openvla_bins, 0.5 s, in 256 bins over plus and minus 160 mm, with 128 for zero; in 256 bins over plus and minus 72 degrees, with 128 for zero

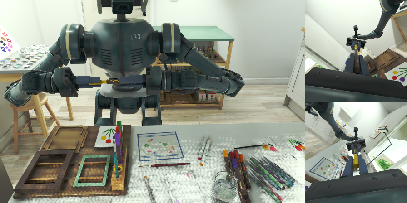R -183 -64 753, 100 -3 3, 1 -44 -90, 15. L -94 -65 756, -100 3 -3, -1 46 89, 13. Base. Camera 601, 0 -88 -48

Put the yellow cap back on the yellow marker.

150 128 129 128 128 127 0 128 128 128 128 128 128 1 128 128 128
